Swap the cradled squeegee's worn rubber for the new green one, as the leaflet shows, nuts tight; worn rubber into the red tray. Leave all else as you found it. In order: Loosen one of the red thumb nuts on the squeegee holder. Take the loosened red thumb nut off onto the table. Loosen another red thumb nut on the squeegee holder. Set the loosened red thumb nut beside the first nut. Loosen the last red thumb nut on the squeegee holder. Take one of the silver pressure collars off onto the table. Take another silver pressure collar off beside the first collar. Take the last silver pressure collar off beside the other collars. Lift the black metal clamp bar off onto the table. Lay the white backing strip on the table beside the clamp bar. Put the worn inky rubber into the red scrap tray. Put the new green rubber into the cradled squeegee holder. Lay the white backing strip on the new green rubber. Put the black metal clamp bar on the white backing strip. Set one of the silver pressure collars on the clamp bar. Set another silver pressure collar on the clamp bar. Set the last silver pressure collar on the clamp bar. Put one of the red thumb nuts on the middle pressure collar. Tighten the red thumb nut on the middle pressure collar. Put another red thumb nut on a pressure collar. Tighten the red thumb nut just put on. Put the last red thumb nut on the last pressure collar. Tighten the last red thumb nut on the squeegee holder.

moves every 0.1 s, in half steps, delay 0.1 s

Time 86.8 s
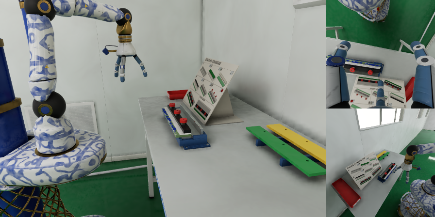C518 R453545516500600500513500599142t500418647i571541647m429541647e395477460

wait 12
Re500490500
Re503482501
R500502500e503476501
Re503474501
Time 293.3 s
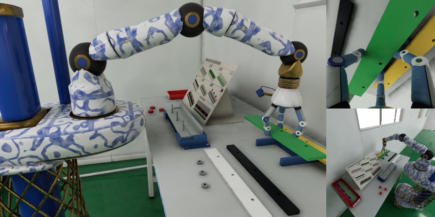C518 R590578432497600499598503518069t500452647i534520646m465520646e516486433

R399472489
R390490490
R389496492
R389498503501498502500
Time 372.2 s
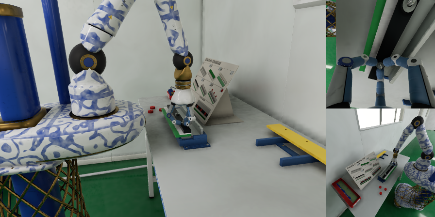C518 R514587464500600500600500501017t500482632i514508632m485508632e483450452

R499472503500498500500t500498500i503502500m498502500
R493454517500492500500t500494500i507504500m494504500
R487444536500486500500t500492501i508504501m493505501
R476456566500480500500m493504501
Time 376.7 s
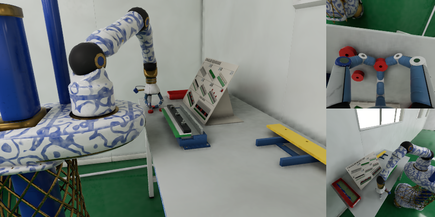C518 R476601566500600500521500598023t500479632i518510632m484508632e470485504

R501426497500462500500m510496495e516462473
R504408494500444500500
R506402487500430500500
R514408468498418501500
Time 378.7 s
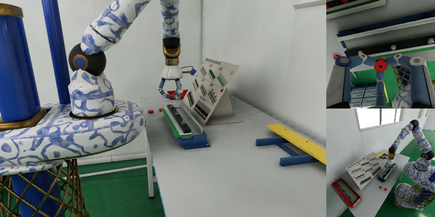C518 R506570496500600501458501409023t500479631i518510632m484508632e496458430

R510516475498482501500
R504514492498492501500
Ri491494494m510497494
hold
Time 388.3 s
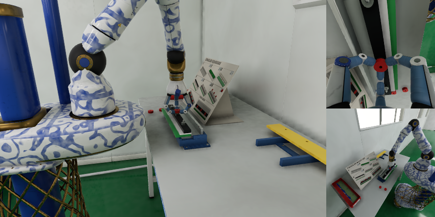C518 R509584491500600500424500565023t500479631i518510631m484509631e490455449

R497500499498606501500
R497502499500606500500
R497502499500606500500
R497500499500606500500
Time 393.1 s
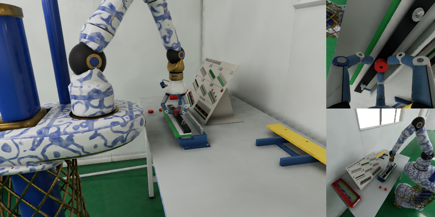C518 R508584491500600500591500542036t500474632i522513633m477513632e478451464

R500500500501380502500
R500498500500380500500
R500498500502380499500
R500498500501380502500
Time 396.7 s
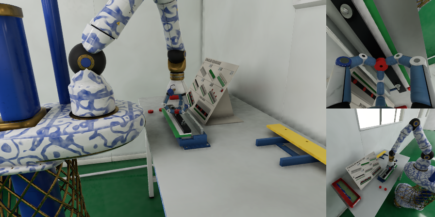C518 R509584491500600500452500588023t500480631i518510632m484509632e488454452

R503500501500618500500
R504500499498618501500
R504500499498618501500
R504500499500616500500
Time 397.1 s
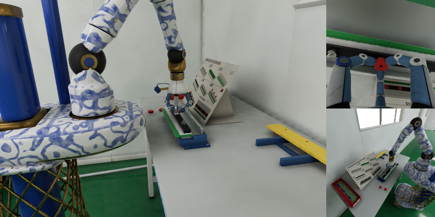C518 R509584491500600499536501593023t500480631i518510632m484509632e483452458

R501500497500616500500
R501500497500618500500
R501500497500618500500
R501500497500618500500
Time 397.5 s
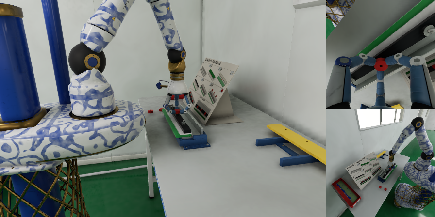C518 R509584491500600500594500534023t500480632i518509632m484509632e478451464

R501502497500618500500
R501502496499618498500i487496493m508495494
R501500496497618499500
R501502496498618501500
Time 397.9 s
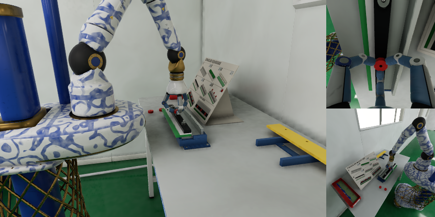C518 R508584491500600500587500450023t500479632i518510632m483508632e473452470

R501502496500618500500
R501502496499618498500
R499502496497618499500
R499502496497618499500
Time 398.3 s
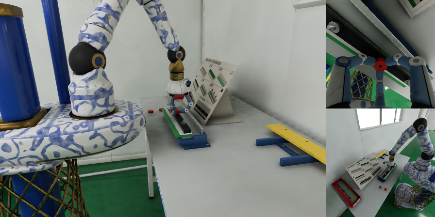C518 R508584491499600500518500402024t500479632i517510632m482507632e468453476

R499502496499618498500m510497494
R501502496499618498500
R501502497498618501500
R501502497498618501500e479514531
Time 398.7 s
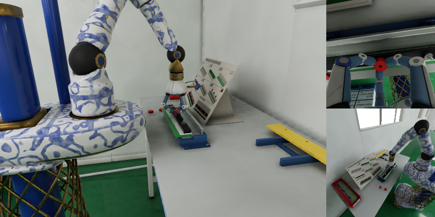C518 R508584492499600500437500423024t500479632i516510632m482507632e463455483

R501502497499608498500t500504498i494497497m507498497
R501500496499588498500t500499500i499499500m501499500
R501500496498560501500t500498500i501500500m499500500e480516526
R501502497498528501500t500498500i502500499
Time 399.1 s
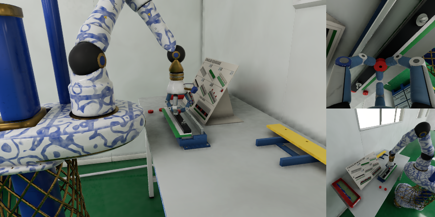C518 R508584492500600500403500477026t500478632i517511633m480508633e459458488

Rt500498500i502501499m499501499
R499500498500500500500t500497500i502501500m498501500
Rt500497500i503502500m497501499
hold
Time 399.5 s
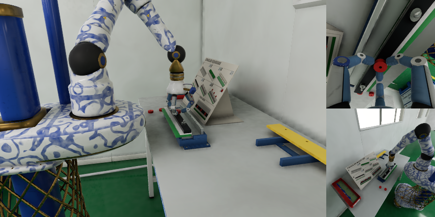C518 R509584491500600500402500480031t500475632i519512632m478509632e458458489

R500500500i502501500m498502500
R500500500500496500500i502501501m499502501
R500500500500476500500t500500501m500503501
R500500500500450500500t500500501
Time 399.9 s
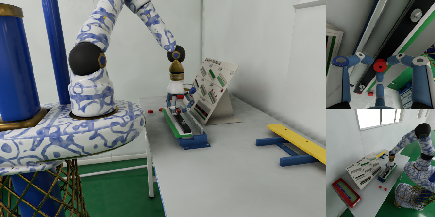C518 R509584491500600500404500473035t500474632i522513633m477511632e459458488

R500500500501420502500
R500500500501396502500
R500500500501386502500
R500498500500384500500
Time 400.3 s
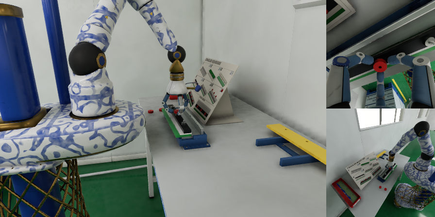C518 R508585491499600500444499417036t500474633i522513633m477513632e464455483

R500498500500382500500
R500500500501382502500
R500500500501384502500
R500500500501384502500
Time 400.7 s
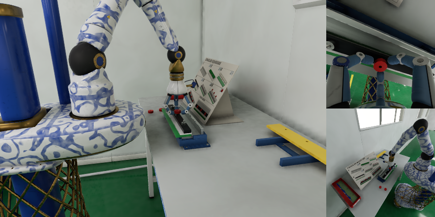C518 R509584491500600499526500403036t500474633i522513633m477513632e469453477

R500498500501384502500
R500498500503384501500
R500500500503384501500
R500500500501384502500
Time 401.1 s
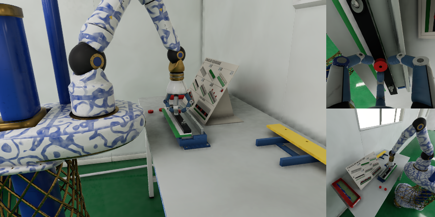C518 R508584491500600500590500457036t500474633i522513633m477513632e474452470

R500500500500384500500
R500500500500384500500
R500498500501384502500
R500498500501384502500
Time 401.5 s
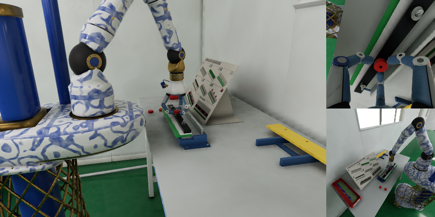C518 R508584491500600500592500540036t500474633i522513633m477513632e478452464

R500500500500382500500
R498500501500382500500
R498500501501384502500
R499500498501384502500
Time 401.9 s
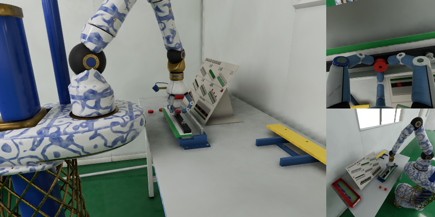C518 R508584491500600500529500596036t500474633i522513633m477513632e483452458

R499500498502384499500
R500500500502384499500
R500500500500384500500
R500500500500384500500
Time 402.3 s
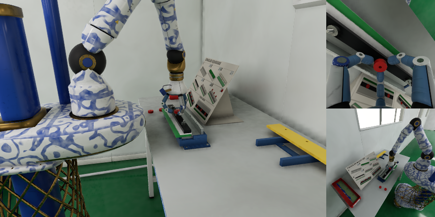C518 R509584491500600500446500584036t500474633i522513633m477513632e488454452

R498500501500384500500
R500498500500384500500
R500500500502384499500
R500500500502384499500
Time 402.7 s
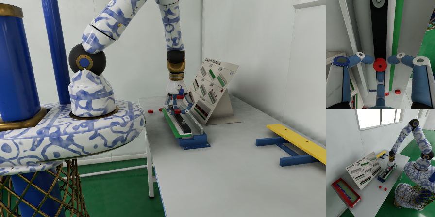C518 R508584491500600500401500514036t500474633i522513633m477513632e493456445

R500500500500384500500
R500500500500384500500t500502500i498498500m502499500
R500500500502384499500t500505500i496497500m504498500
R500498500502386499500t500505500i496497500m504498500
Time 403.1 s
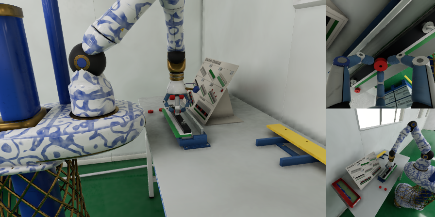C518 R508584491500600500425500434032t500476633i521512633m479512632e499461438

R500498500500402500500t500504500i495497500m504498500
R500500500500426500500t500498500i500500499m504498500
R500500500502458499500m504498500
R500500500502484499500t500501499i497497498m502499499
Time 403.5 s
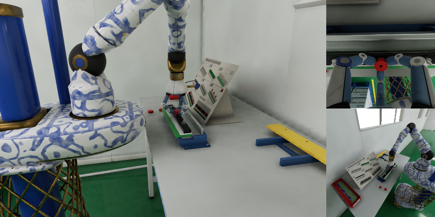C518 R508584491500600500471500404028t500477633i519512633m482510633e502464433

Rt500506497i492495496m506497496
Rt500508496i488492493m510495493
R501500502500504500500t500507497i488493493m511495493
R501500502498522501500t500504498i490494495m509497495
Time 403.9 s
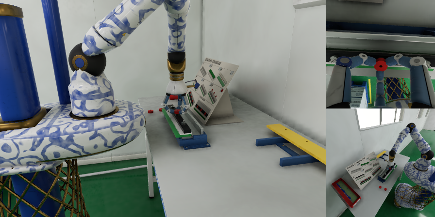C518 R508584491500600500471500404023t500481631i517511632m482509632e502464433

R500500500498548501500i492495495m508497495
R500500500500576500500i490494495m509496495
R500500500500598500500t500505498i490494494
R500500500498608501500t500506497i488493493m510495494
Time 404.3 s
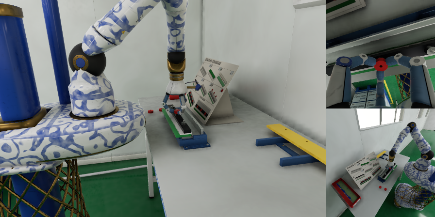C518 R509584491500600500428500431023t500480631i518510632m483509632e499461437

R499500498499610503500i488494493
R499500498501610502500m510496494
R499500498500610500500
R497500499498612501500
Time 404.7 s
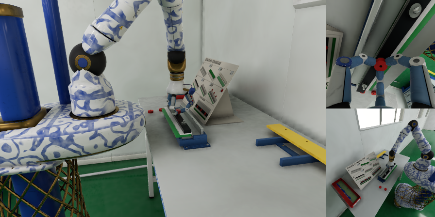C518 R509584491500600500400500504023t500480631i517510632m483508632e494457444

R497500499498612501500
R497500499500610500500
R497500499500610500500
R497500499498610501500
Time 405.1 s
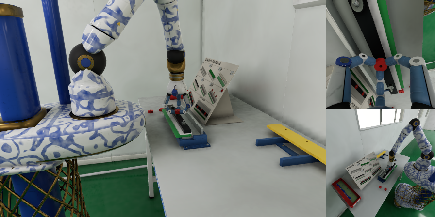C518 R509584491501600500435500576023t500480631i517510632m482508632e488454451

R499500498498610501500
R499500498500610500500
R497500499500610500500
R497500499500610500500
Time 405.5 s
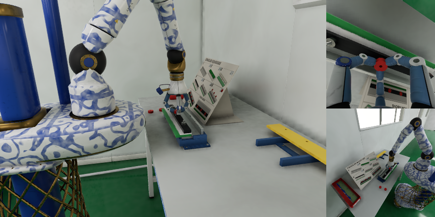C518 R509584491500600500510500599023t500480631i517510632m482508632e484452457

R497500499498610501500
R500500500498610501500
R500500500500610500500
R500500500499610498500
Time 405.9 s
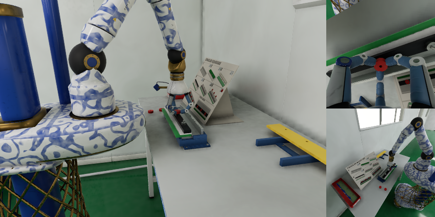C518 R509584491499600499579501561023t500480632i517510632m483509632e480452463

R500500500499610498500
R500500500500610500500
R500500500500610500500
R502500499500610500500
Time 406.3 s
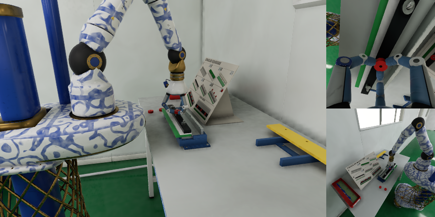C518 R508584491499600500599501484023t500480632i517510632m483509632e475452468

R502500499499610498500
R502500499499610498500
R501498497500610500500
R501498497500610500500
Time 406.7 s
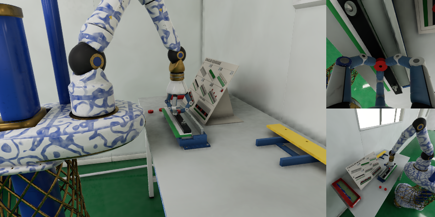C518 R508584491499600501556502417023t500480632i517510632m483508632e471452473

R501500497499610498500
R501500497499610498500
R501498497498610501500
R501498497498610501500
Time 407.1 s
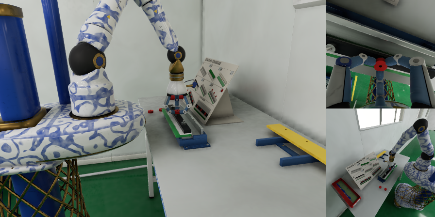C518 R508584492499600502479501402023t500480632i517510632m482508632e466454479

R501500497499610498500
R499500498499610498500
R499498496500608500500t500505497i491495494m508497496
R499498496500592500500t500502499i496498498m503499499
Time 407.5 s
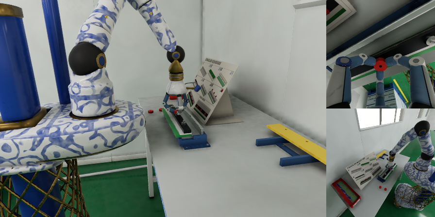C518 R508584492500600502415501448023t500480632i517510632m482508632e461456485

R499500496499570498500t500499500i500501500m499500500
R499500496497540499500t500499500i501501500m499501500
R499500498498514501500t500498500i502501500
Rt500498500i502501500m499501500
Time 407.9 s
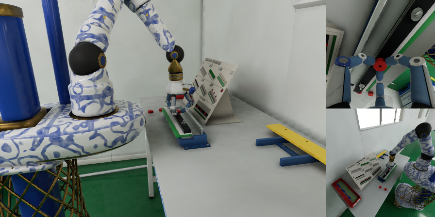C518 R508584492501600501402501479027t500478632i518511633m480509633e458458488

Rt500496500i504502500m497502500
Rm497502499
Rt500498500
R500500500500496500500m499502500
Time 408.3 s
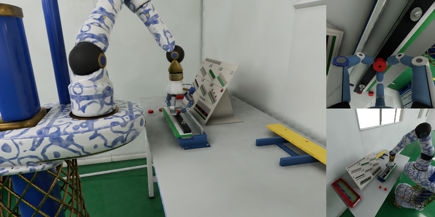C518 R508584492501600501402501479035t500474632i521513633m477511632e458458488

R500500500500476500500i501500500
R500500500500450500500
R499500498500420500500
R500498500498396501500m500501500
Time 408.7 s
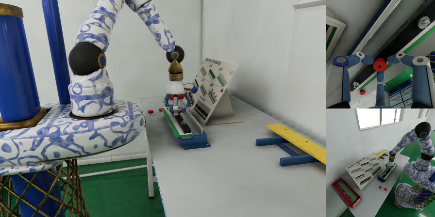C518 R508584491501600501415501447036t500474632i522513633m477512632e461456485

R500498500498386501500
R500498500500384500500
R499500498500382500500
R500500500500382500500
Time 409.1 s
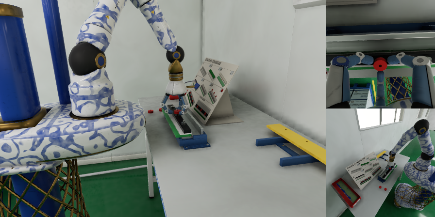C518 R508584491501600501484501401036t500474632i522513633m477513632e466453479

R501500502498384501500
R501498502498384501500
R500498500500384500500
R499500498500384500500
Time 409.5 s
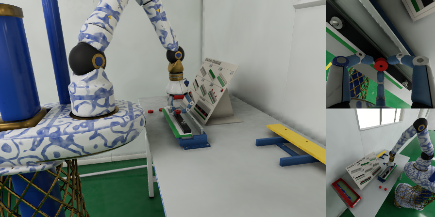C518 R508584491501600500565500424036t500474632i522513633m477513632e471452473

R502500499500384500500
R500500500499384503500
R500500500498384501500
R500500500500384500500
